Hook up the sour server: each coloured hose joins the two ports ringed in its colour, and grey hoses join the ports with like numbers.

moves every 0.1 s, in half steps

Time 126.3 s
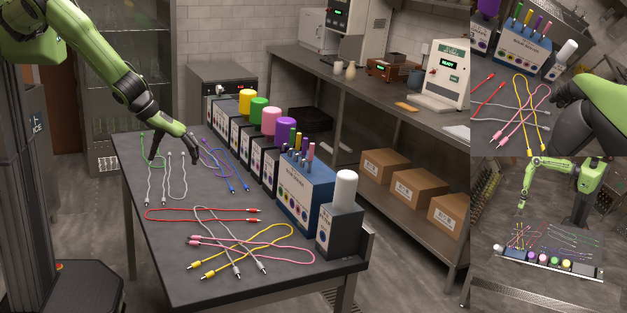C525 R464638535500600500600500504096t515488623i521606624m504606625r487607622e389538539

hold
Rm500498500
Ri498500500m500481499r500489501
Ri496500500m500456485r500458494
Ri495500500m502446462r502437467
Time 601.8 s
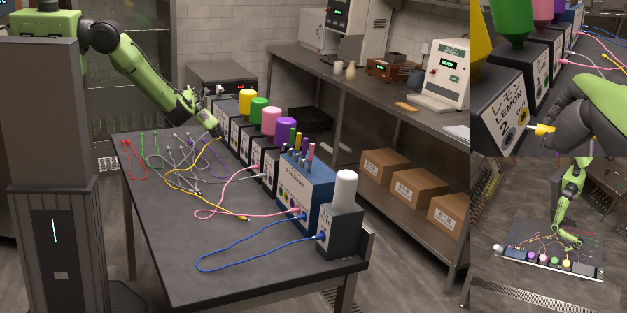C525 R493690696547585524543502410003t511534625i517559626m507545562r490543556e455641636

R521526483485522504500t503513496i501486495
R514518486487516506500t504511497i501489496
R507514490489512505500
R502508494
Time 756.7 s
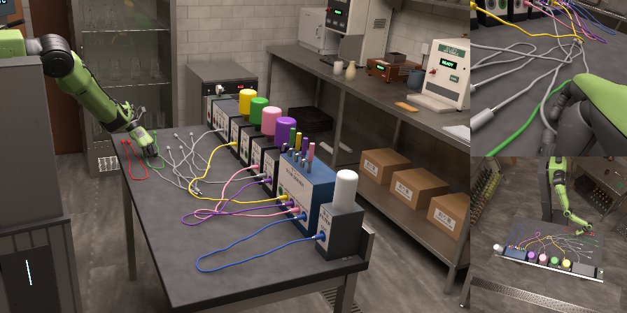C525 R420713694525595519558501418007t517531606i518563608m506544574r490540566e397648635

R498516496
R498508499499502502500
hold
R500502500
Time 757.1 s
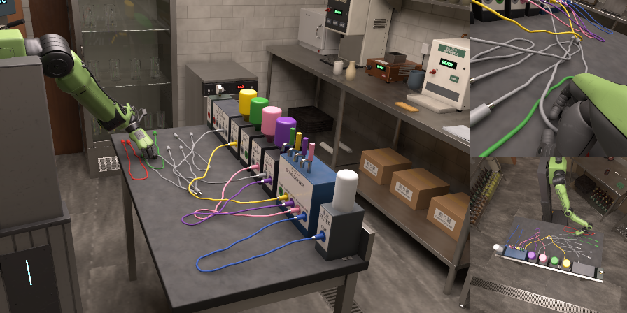C525 R420715693524596517556501417007t517531606i518563607m506544574r490540566e395648637

hold
Rt500504501i500496501
hold
Rt500504500i501495500
R500504500i501495500
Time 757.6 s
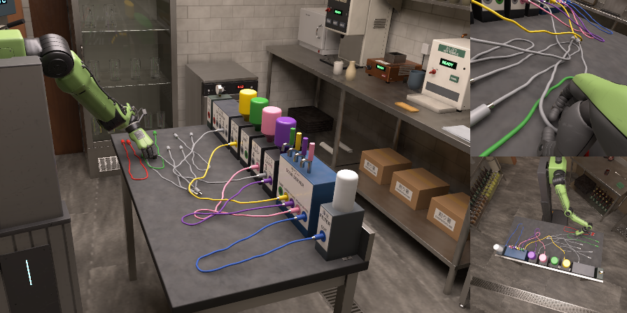C525 R420715693524596517556501417002t518535606i518559608m506544574r490540566e395648637

Ri501495500
Rt500501500i500495500
Rt500502500i500495500
Rt500503500i500495500
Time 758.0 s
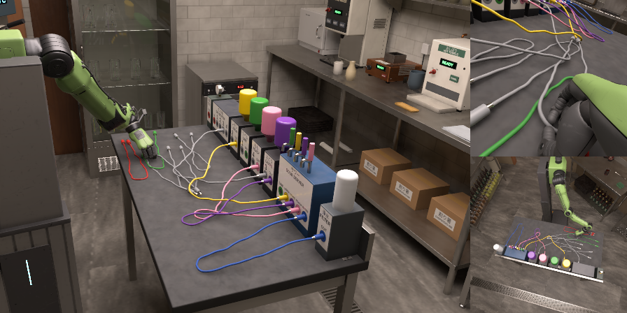C525 R420715693524596517556501417000t518535606i519555608m506544574r490540566e395648637

Rt500504500i501495499
Rt500501499i500498499
R500504500t500504498i501496497m500500498r500500498
R500502500i501495497m500500497r500500497
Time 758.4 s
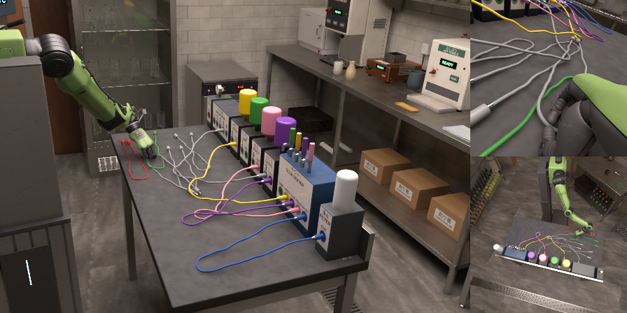C525 R420715693524596517556501417000t518536606i519554608m506544573r490540566e395648637

R500502500m500500497r500500497
Rm500500497r500500497
Rm500500497r500500497
Rm500500497r500500497
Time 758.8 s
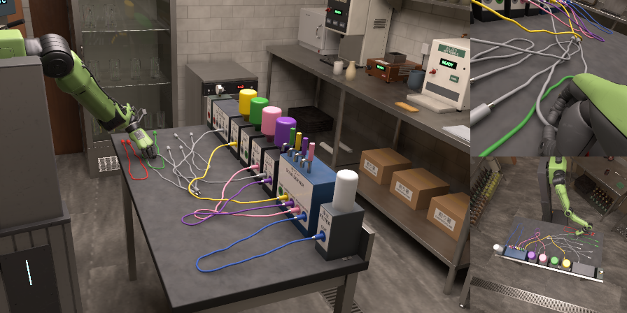C525 R420715693524596517556501417000t518536606i519554608m506544569r490540561e395648637

Rm500500497r500500497
Rm500500497r500501498
Rm500500497r500501498
R500500500r500501499
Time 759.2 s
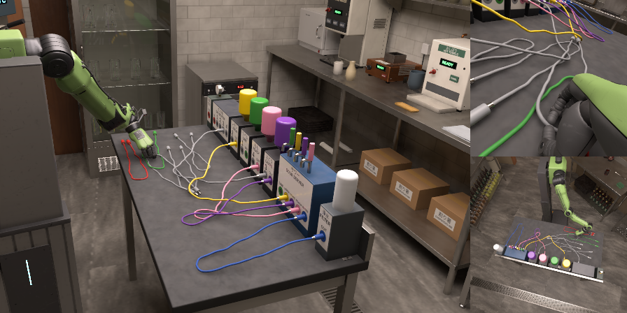C525 R420715693524596517556501417000t518536606i519554608m506544565r490541558e395648637

R500496500r500501499
R500490500498500499500
R500480500
R500474500499500497500t500502499i500497499m500500501r500500501
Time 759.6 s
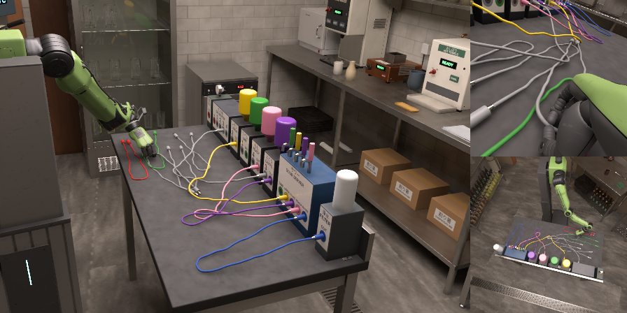C525 R420714693524596516556500417000t518536606i519554608m506544564r490542557e396648637

R501476498505494496500m500500502r500500502
R499480497512490493500m500500503
R499480494516488494500t500503499r500499502
R501480496515488496500
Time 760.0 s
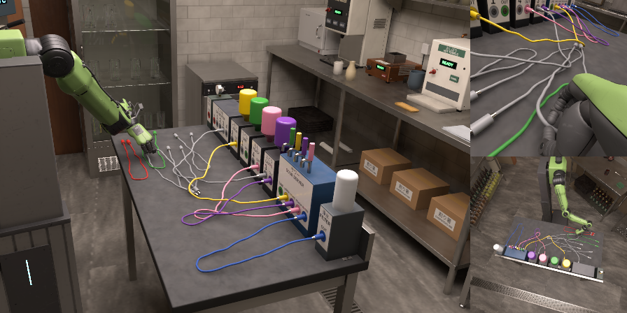C525 R420708693527593525562503421000t518536607i519554609m506544567r490542560e401650631

R501488498508492498500
hold
R498500499500500500500
hold
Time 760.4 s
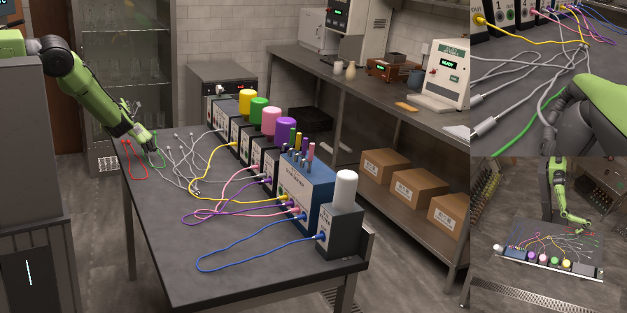C525 R420707693527592529564505424000t518536607i519554609m506544567r490541560e403651628

hold
Rm500500501
R500492500e500490500
R500476500e500476500
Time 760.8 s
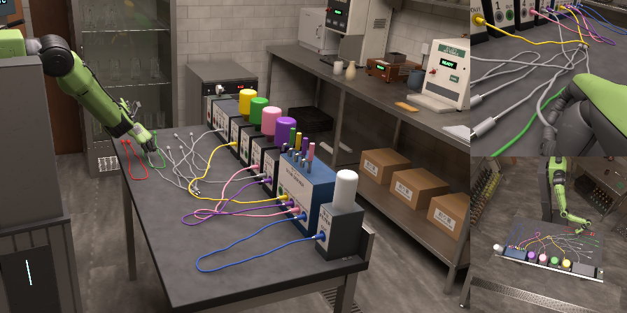C525 R420706693527592529564505424000t518536607i519554609m506544568r490541560e403650628

R500460500e503462499
R501448498e503456499
R501446498e503454499
R500450500e503456499
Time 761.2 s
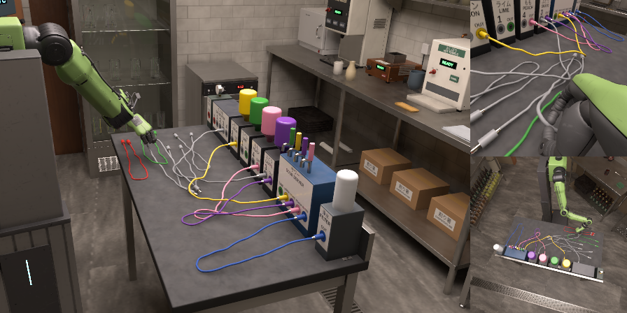C525 R420695693528592529564505424000t518536607i519554609m506544568r490541560e403641628

R500454500e500456500
R500454500e500456500
R500460500e500458500
R501474498e498464499
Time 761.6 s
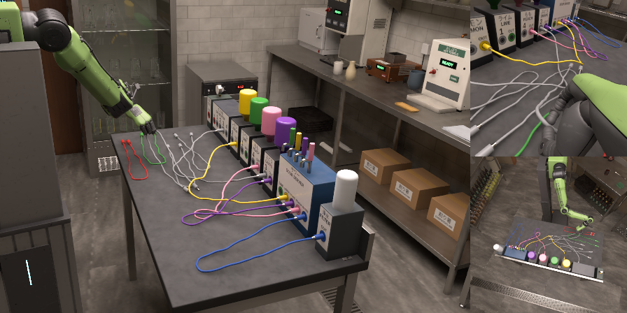C525 R420686693527592529564505424000t518536607i519554609m506544568r490541560e403631628

hold
hold
hold
R499498502
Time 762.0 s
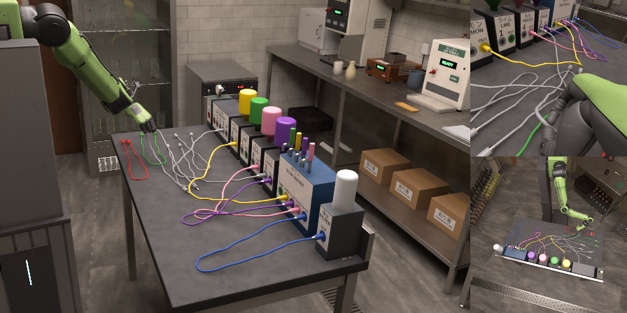C525 R420685693527592529564505424000t518536607i519554609m506544568r490541560e403629628

hold
R499494502500496500500
R503482509496488499500
R508468520492482502500
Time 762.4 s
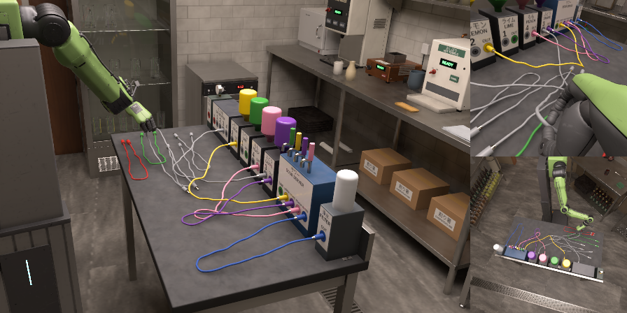C525 R420683694526592529567505426000t518536607i519554609m506544568r490541560e404628628

R510456528490474501500
R511448531488470499500
R512442532488468499500
R514438533489466498500
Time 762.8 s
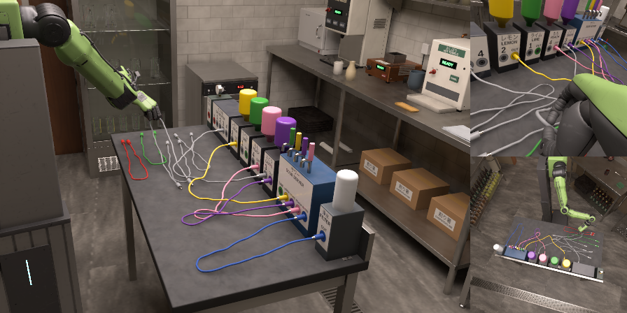C525 R422674700520594526580500439000t518536607i519554609m506544568r490541560e408624631

R513434535489466498500i501496498
R513430538491466496500t500504498
R514428540492470497500i501495497m500500499r500500499
R513428542494474498500t500504498m500500498r500501499
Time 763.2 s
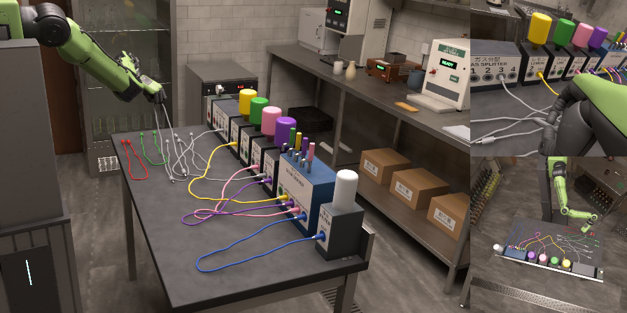C525 R425658709514596523593495464000t518536606i519554609m506544568r490541560e412618635

R514428540494478498500t500504498r500501498
R513430538496482499500m500501498
R513432538497486501500
R513436535497488501500t500503499i501496498
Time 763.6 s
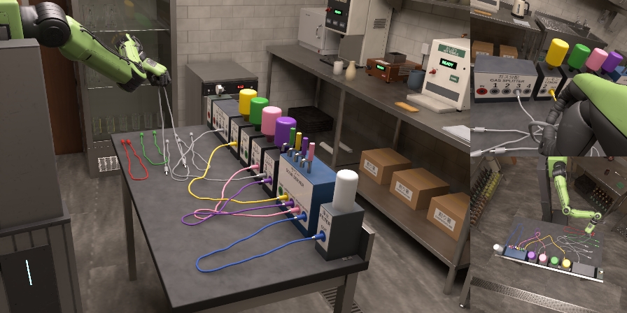C525 R428644716512597521597493477000t518537606i519553609m507545566r490542558e413611641

R513438535499490502500i501497498m500499501
R511440534499492504500r500500501
R511440531499492504500m500499502
R512442529502490504500r500499502
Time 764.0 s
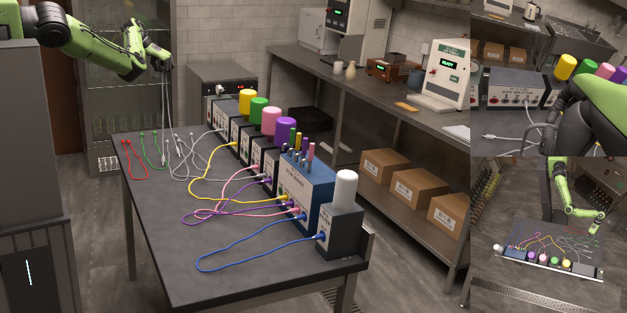C525 R431629725507598521599496485000t518537606i519554609m507544567r490542559e413604647

R511444527502490504500
R507446522499490504500
R504446515499490502500
R503446509497488501500m500500501
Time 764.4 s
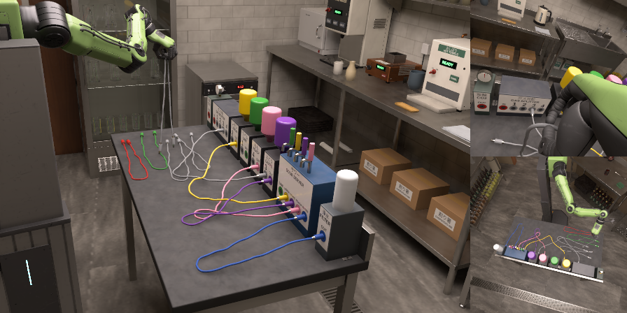C525 R433617730503598521600499493000t518537606i519554609m507544567r490541560e412597652

R501446503497486498500
R500448500497484498500
R500452500498482496500i500496498
R500456500499482494500
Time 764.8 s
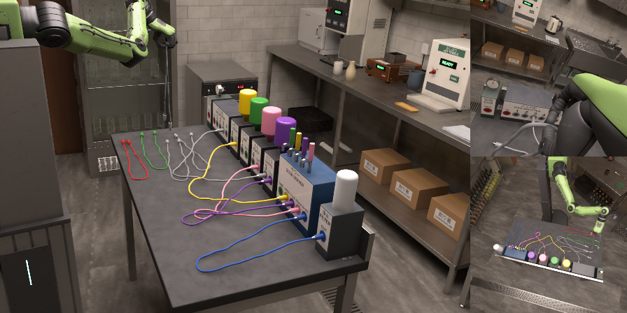C525 R433607730502598519600498503000t518537606i519554609m507544568r490541560e413593653

R498462499499484494500t500504498i501495497m500500499r500500499
R497464501499484494500m500501498r500501499
R497464501500486493500r500501498
R498466499500486493500m500501498
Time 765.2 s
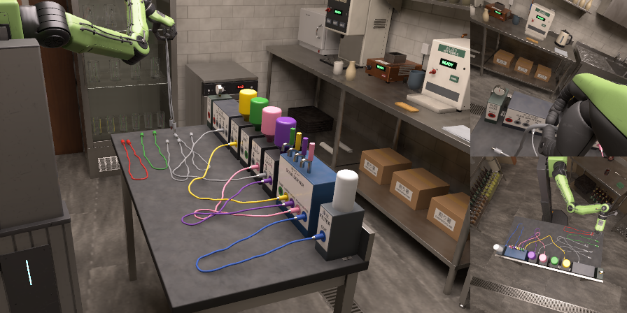C525 R433598730505598519598492517000t518537606i519553609m507544566r490542559e415591653

R498466499499488494500
R498468499501490496500r500500499
R498472499501490496500m500500499
R498474499501490496500
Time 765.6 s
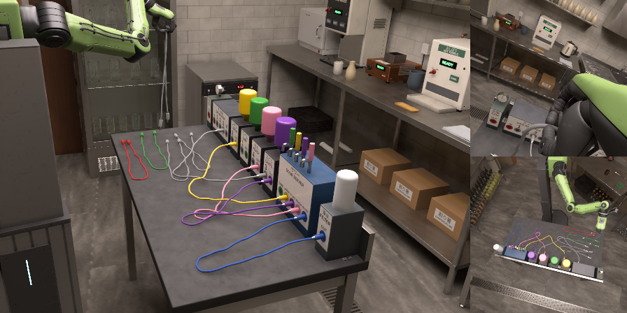C525 R433591730507598519596488525000t518537606i519553609m507545565r490542558e416589653

R500476500499492497500
R501480498499494497500
hold
R498496499
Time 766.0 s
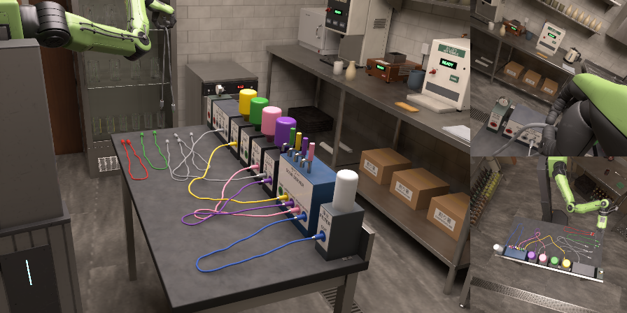C525 R433588730508598519595486530000t518537606i519553609m507545565r490542558e416587654

hold
hold
hold
hold
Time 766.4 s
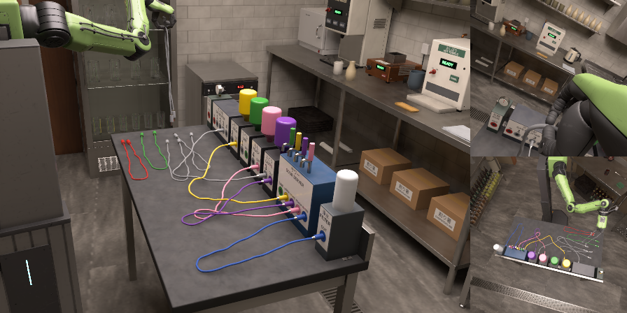C525 R433587730508598519595487530000t518537606i519553609m507545565r490542558e416587654

hold
hold
hold
hold
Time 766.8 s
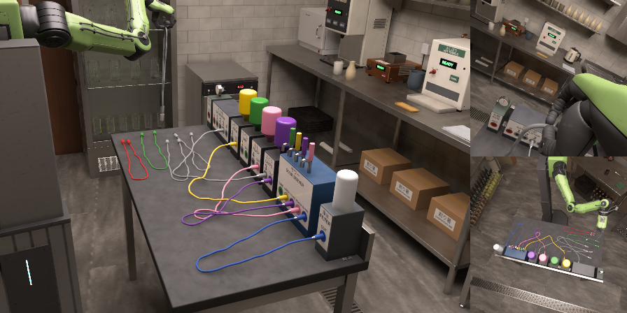C525 R433587730508598519595487530000t518537606i519553609m507545565r490542558e416587654

hold
hold
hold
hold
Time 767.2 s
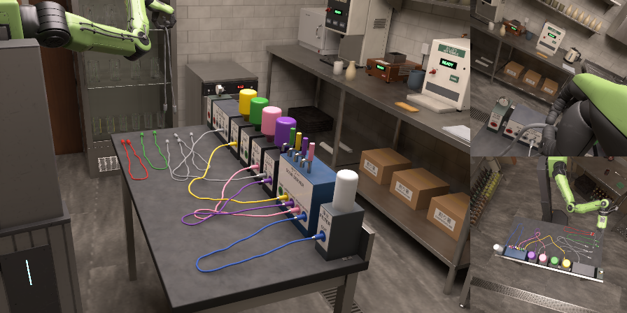C525 R433588730508598519595487530000t518537606i519553609m507545565r490542558e416587654

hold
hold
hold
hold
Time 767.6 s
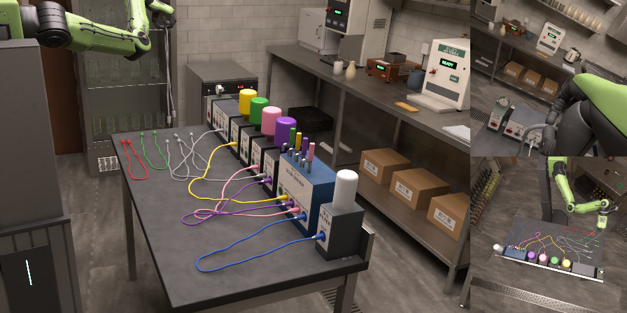C525 R433588730508598519595487530000t518537606i519553609m507545565r490542558e416587654

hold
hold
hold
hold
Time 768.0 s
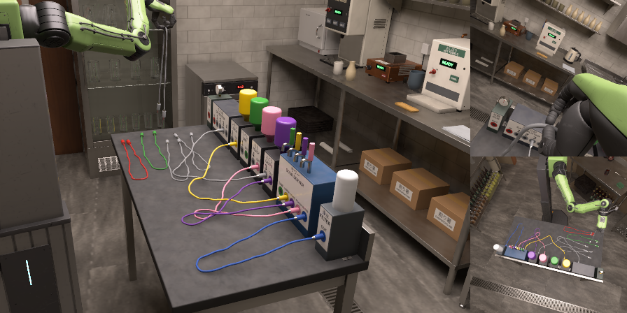C525 R433588730508598519595487530000t518537606i519553609m507545565r490542558e416587654

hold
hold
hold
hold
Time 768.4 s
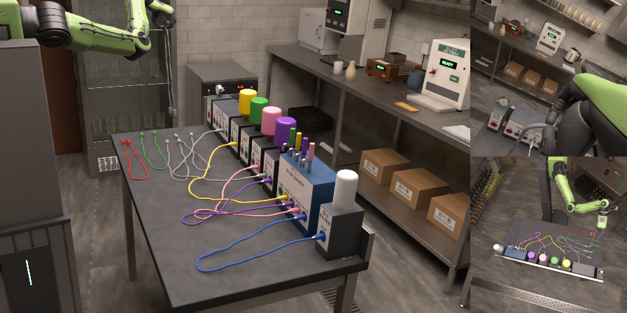C525 R433588730508598519595487530000t518537606i519553609m507545565r490542558e416587654

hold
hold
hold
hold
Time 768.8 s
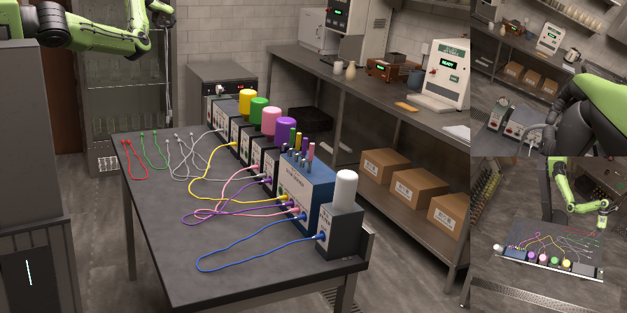C525 R433587730508598519595487530000t518537606i519553609m507545565r490542558e416587654

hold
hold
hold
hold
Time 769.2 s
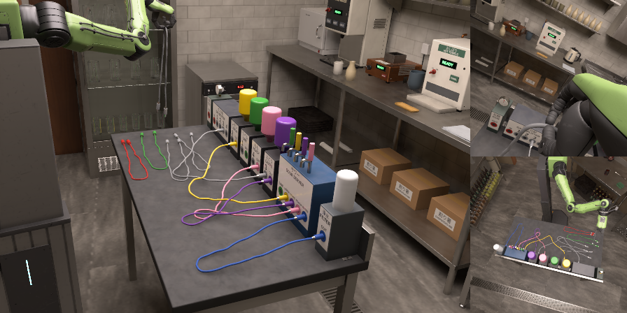C525 R433588730508598519595487530000t518537606i519553609m507545565r490542558e416587654

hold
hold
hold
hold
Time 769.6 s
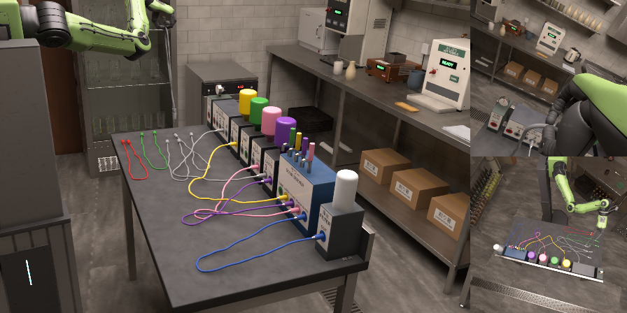C525 R433588730508598519595487530000t518537606i519553609m507545565r490542558e416587654

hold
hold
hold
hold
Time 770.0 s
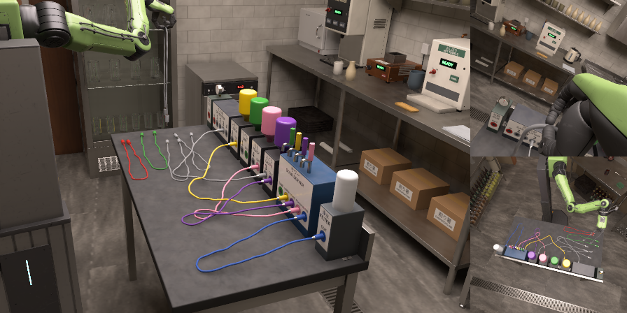C525 R433588730508598519595487530000t518537606i519553609m507545565r490542558e416587654

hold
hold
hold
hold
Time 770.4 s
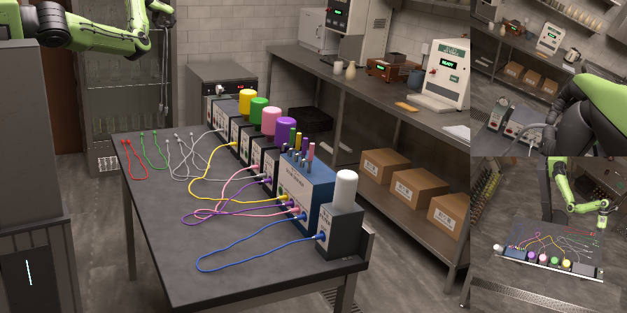C525 R433588730508598519595487530000t518537606i519553609m507545565r490542558e416587654

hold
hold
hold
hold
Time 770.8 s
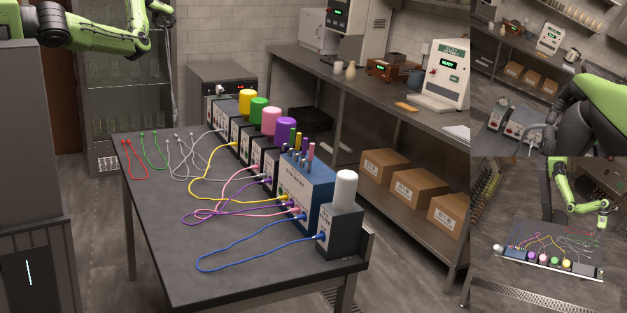C525 R433588730508598519595487530000t518537606i519553609m507545565r490542558e416587654

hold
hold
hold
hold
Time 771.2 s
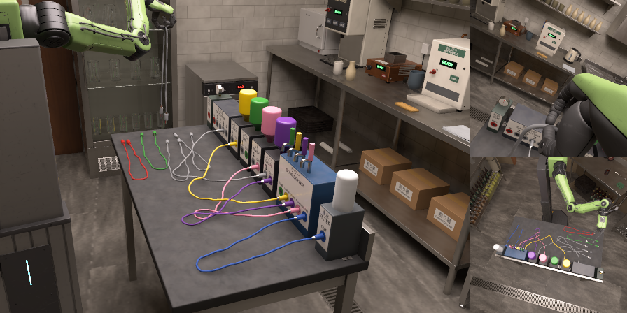C525 R433588730508598519595487530000t518537606i519553609m507545565r490542558e416587654

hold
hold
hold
B500500496
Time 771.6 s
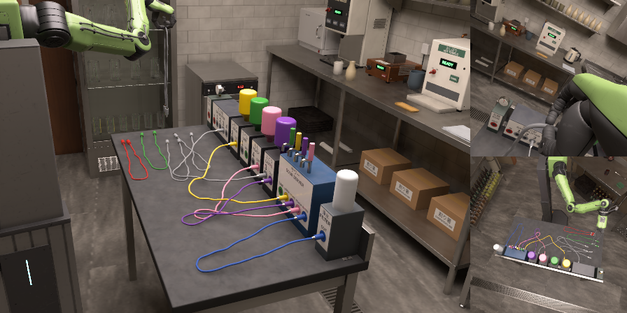C525 R433588730508598519595487530000t518537606i519553609m507545565r490542558e416587654

B500500485
B500500470
R504498498 B500500456
R507498497 B500500444
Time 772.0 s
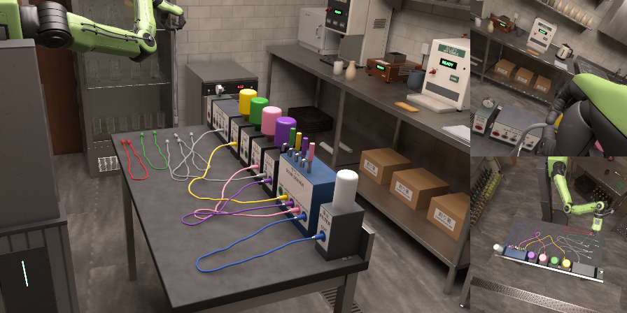C525 R447588722510598518597486522000t518537606i519553609m507545565r490542558e424587647

B500500435
R501498498 B500500430
R499498497 B500500429
B500500430
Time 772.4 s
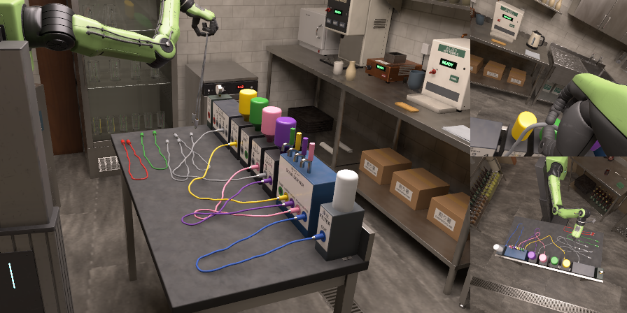C525 R481588696513598516599487501000t518537606i519553609m507545565r490542558e442587628

B500500433
B500500441
B500500451
R496500502 B500500463
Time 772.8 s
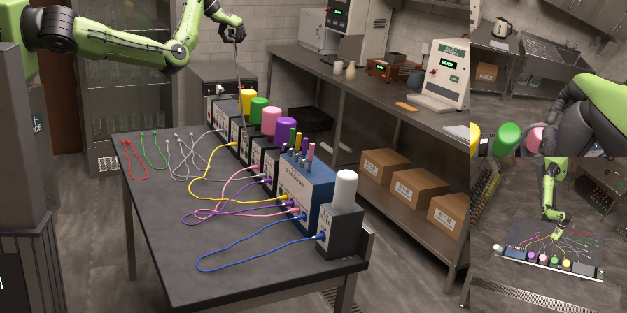C525 R505587668516598513598487483000t518537606i519553609m507545565r490542558e455587609

B500500478
R495498504 B500500492
R495498504
R496500502
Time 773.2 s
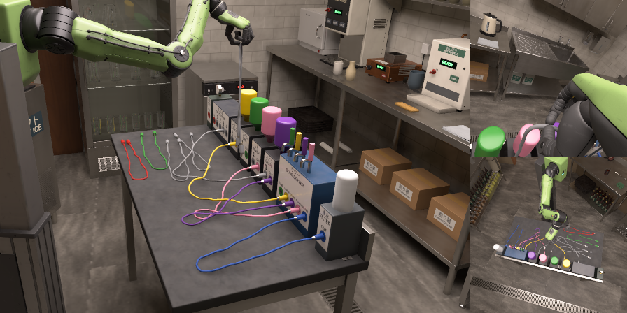C525 R510587662516598513597487479000t518537606i519553609m507545565r490542558e457587604

hold
hold
hold
hold
